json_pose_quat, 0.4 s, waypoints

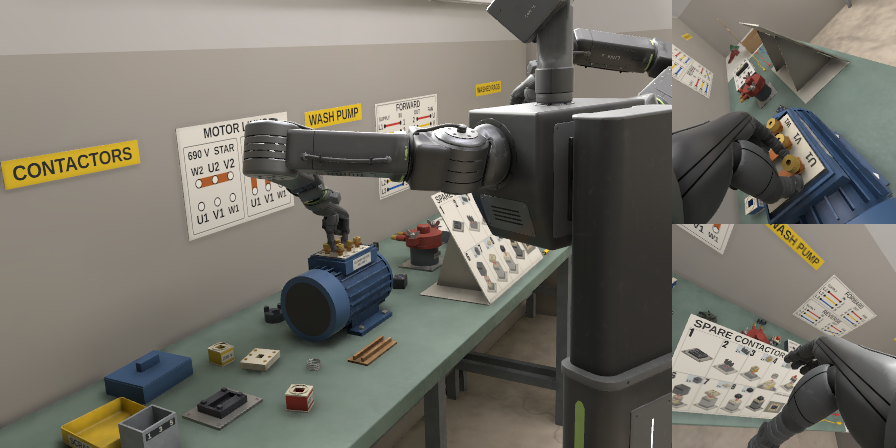R 383 -263 432, 0 0 -100, 100 0 0, 81, tips 13 -10 103, 18 89 104, 3 90 105, -11 90 102, -24 88 86. L 481 217 198, 0 3 -100, -42 91 3, 12, tips 14 -23 104, 13 -57 106, 5 -37 55, -8 -34 50, -18 -33 44. Base. Camera -792 933 599, 85 -48 -23, -50 -86 -7
{"right": {"position": [0.383, -0.263, 0.432], "rotation": [0.001, -0.707, -0.707, 0.001], "gripper": 0.081, "thumb": [0.013, -0.010, 0.103], "index": [0.018, 0.089, 0.104], "middle": [0.003, 0.090, 0.105], "ring": [-0.011, 0.090, 0.102], "little": [-0.024, 0.088, 0.086]}, "left": {"position": [0.481, 0.217, 0.198], "rotation": [0.002, -0.212, 0.977, 0.015], "gripper": 0.012, "thumb": [0.014, -0.023, 0.104], "index": [0.013, -0.057, 0.106], "middle": [0.005, -0.037, 0.055], "ring": [-0.008, -0.034, 0.050], "little": [-0.018, -0.033, 0.044]}, "base": [0.000, 0.000, 0.000]}

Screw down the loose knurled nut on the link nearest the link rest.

{"right": {"position": [0.384, -0.264, 0.432]}, "left": {"position": [0.479, 0.214, 0.200], "rotation": [-0.001, -0.623, 0.782, 0.001], "gripper": 0.013, "thumb": [0.013, -0.022, 0.104], "middle": [0.005, -0.038, 0.060], "ring": [-0.008, -0.033, 0.053], "little": [-0.017, -0.033, 0.047]}}
